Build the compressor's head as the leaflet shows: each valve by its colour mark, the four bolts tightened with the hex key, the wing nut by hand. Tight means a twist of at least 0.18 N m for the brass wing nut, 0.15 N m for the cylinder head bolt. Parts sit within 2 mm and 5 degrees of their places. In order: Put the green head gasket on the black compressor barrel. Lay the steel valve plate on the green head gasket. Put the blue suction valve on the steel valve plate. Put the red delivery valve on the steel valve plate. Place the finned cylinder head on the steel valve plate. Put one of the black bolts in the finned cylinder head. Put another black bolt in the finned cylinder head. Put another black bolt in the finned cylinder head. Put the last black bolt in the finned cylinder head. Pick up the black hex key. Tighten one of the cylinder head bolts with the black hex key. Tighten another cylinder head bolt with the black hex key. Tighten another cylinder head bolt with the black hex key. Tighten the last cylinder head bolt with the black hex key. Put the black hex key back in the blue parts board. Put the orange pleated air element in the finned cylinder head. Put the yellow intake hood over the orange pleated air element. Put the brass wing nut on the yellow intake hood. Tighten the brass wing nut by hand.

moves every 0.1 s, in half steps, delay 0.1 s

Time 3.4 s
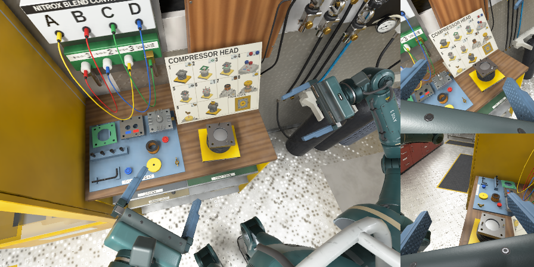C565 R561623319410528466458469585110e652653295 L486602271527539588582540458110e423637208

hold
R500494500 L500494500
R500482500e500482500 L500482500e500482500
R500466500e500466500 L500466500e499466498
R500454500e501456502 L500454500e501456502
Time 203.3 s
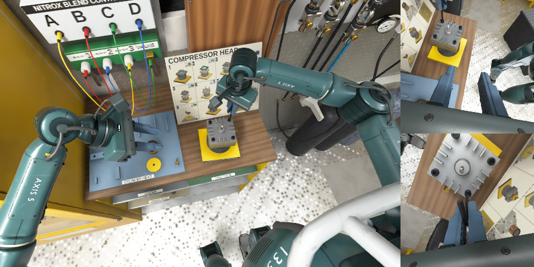C565 R526653342501600501413500549005e597605318 L474621303569570518524501403034e417607225

R500500500500392500500
R502500499500394500500
R503500501500400500500
R501500502500436500500
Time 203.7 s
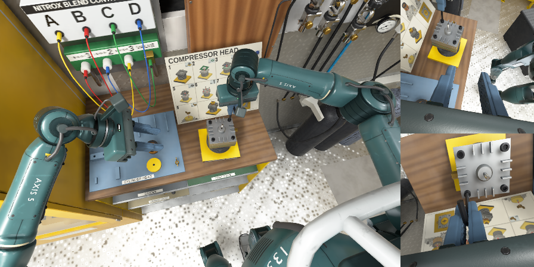C565 R527653342500600502405500470005e598605319 L474621303569570518524501403034e417607225

hold
hold
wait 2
R500502500
R500504500
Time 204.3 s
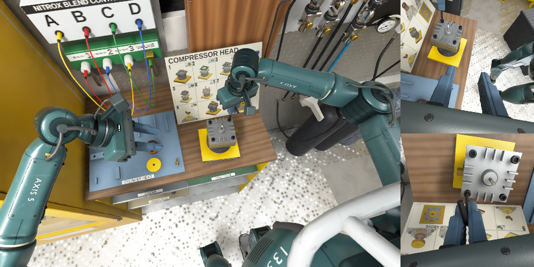C565 R527653342499600502411500453005e598605319 L474621303569570518524501403034e417607225

R500508500
R500508500
R500500500
hold
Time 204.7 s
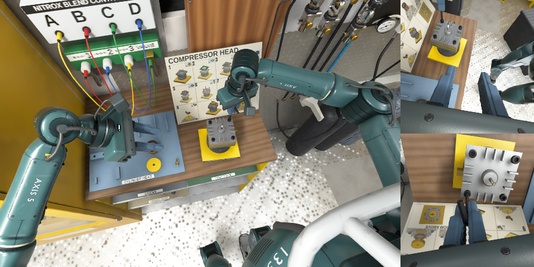C565 R527654342499600502411500454005e598605319 L474620303569570518524501403034e417607225

hold
hold
hold
hold
R500504500500542500500
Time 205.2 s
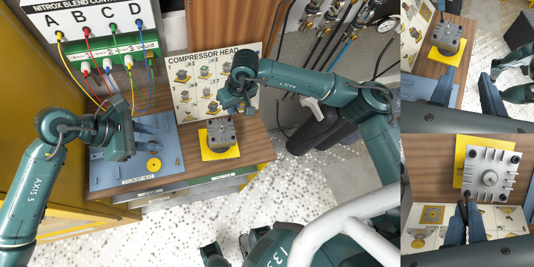C565 R527654342499600502411500454005e598605319 L474621303569570518524501403034e417607225

R500506500500584500500
R500506500500600500500
R500506500500600500500
R500506500500600500500
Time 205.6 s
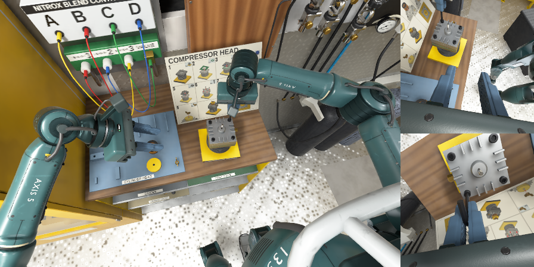C565 R526654342500600502401500512005e598605319 L474621303569570518524501403034e417607225

R500506500500600500500
R500506500500600500500
R500506500498602501500
R500506500497602499500
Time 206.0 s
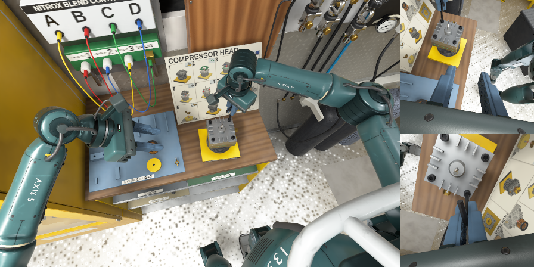C565 R526654342501600502436499577005e597605319 L474621303569570518524501403034e417607225

R500506500499600498500
R500502500500600500500
R500502500500598500500
R500502500500598500500
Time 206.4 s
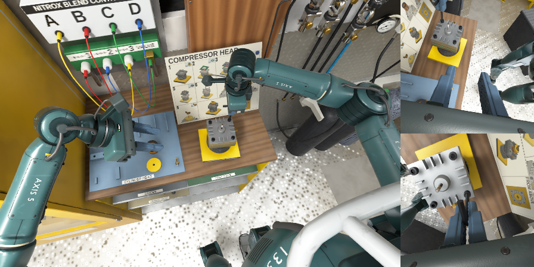C565 R526654342501600500507500600005e596606318 L474621303569570518524501403034e417607225

R500502500500598500500
R500502500498600501500
R500502500498600501500
R500502500500598500500
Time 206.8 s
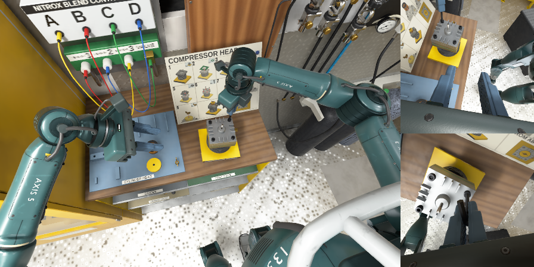C565 R526655342501600499574500567005e596607318 L474621303569570518524501403034e417607225

R500502500500598500500
R500500500500600500500
R500500500500600500500
R500500500500600500500
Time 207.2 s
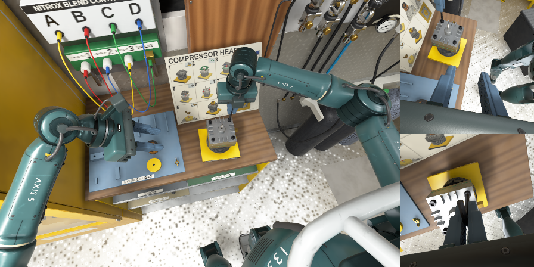C565 R526655342500600499600500497005e597607318 L474621303569570518524501403034e417607225

R500500500500598500500
R500500500500600500500
R500500500501600502500
R500500500501600502500
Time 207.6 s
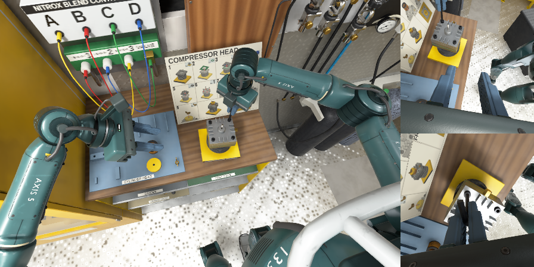C565 R527655342499600499571500429005e598607319 L474621303569570518524501403034e417607225

R500500500500592500500
R500500500500556500500
R500500500500520500500
hold
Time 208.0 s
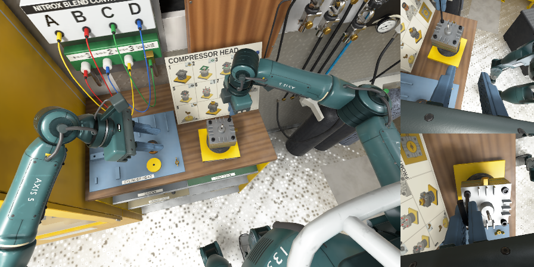C565 R527655342499600500525500403005e598608319 L474621303569570518524501403034e417607225

hold
R500494500
R500490500501492502500
R500490500501454502500
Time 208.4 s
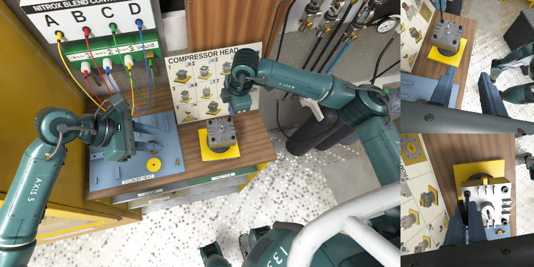C565 R527654342499600500525500403005e598608319 L474621303569570518524501403034e417607225

R500496500500414500500
R498500501499398498500
R498502501500394500500
R498500501500394500500
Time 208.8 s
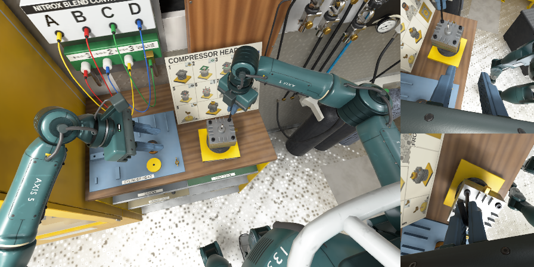C565 R526653342499600499578500437005e598607319 L474621303569570518524501403034e417607225

R500500500500394500500
R498500501500394500500
R497500499500392500500
R499500498500394500500
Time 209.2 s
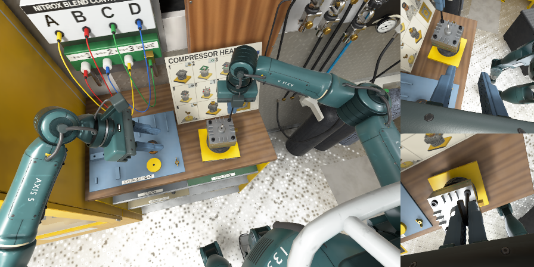C565 R526653342500600498599500513005e597606318 L474621303569570518524501403034e417607225

R499500498500394500500
R500500500498392501500
R500500500498392501500
R499500498500394500500
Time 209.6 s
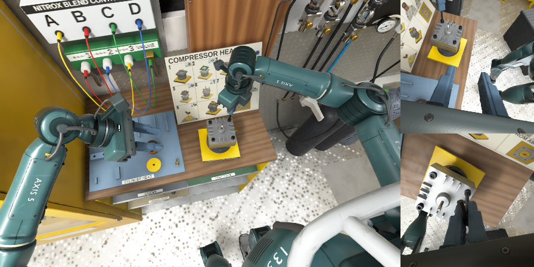C565 R526653342501600498558501581005e596606318 L474621303569570518524501403034e417607225

R499500498500394500500
R500500500500394500500
R500500500500394500500
R502500499500394500500
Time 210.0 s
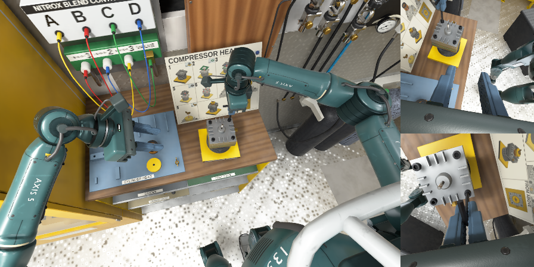C565 R526654342502600500481500598005e596605318 L474621303569570518524501403034e417607225

R502500499500394500500
R502500499498394501500
R500500500498392501500
R500500500500394500500
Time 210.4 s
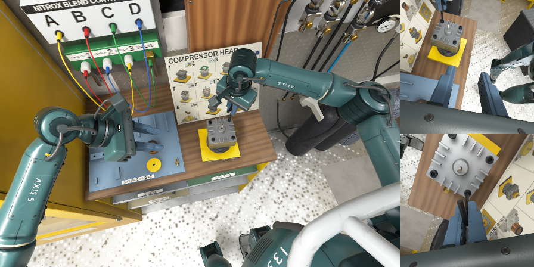C565 R526654342501600501415500553005e597605318 L474621303569570518524501403034e417607225

R500500500500394500500
R502500499500392500500
R502500499500394500500
R501500502500394500500
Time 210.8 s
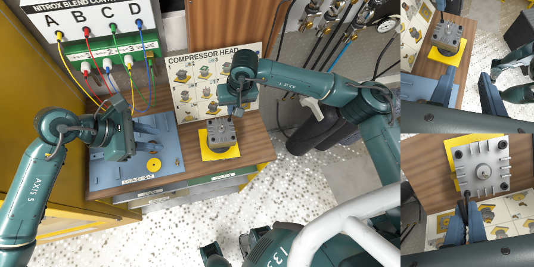C565 R527654342500600502403500475005e598605319 L474621303569570518524501403034e417607225

R501500502500402500500
R500500500500438500500
hold
R500500500
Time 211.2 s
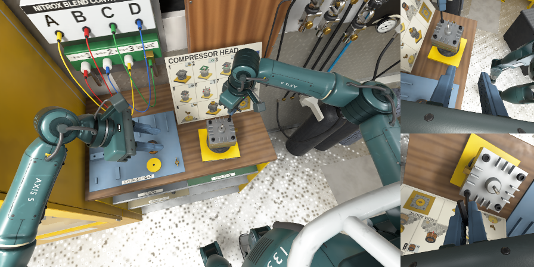C565 R527654342499600501433500426005e599605319 L474621303569570518524501403034e417607225

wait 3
R502502499
R502506499
R500508500
hold
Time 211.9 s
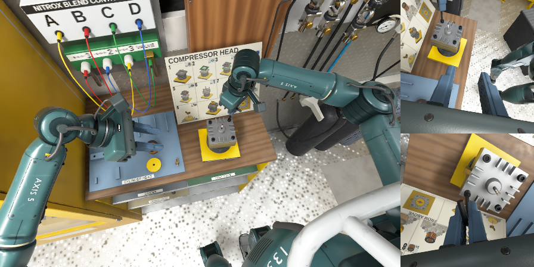C565 R527654342498600501433500426005e599605319 L474621303569570518524501403034e417607225

R500502500499506498500
R500500500500544500500
R500500500500586500500
R500500500500604500500
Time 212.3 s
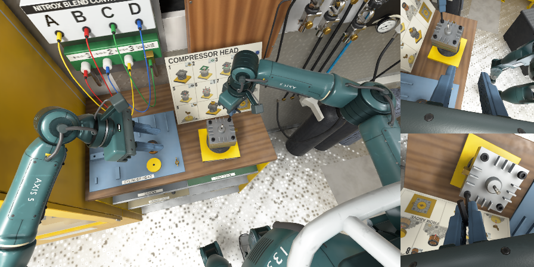C565 R527655342499600501423500436005e599606319 L474621303569570518524501403034e417607225

R499500498500606500500
R500500500500606500500
R500500500500608500500
R500500500500606500500
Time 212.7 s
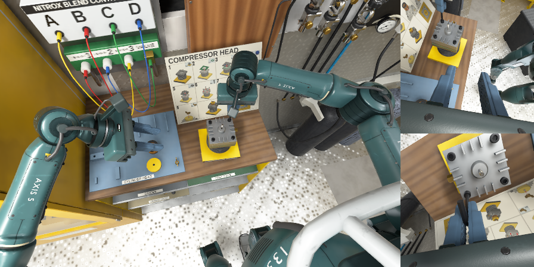C565 R526655342500600502401500512005e598606319 L474621303569570518524501403034e417607225

R500500500499606498500
R500500500499606498500
R500500500500606500500
R500500500500608500500
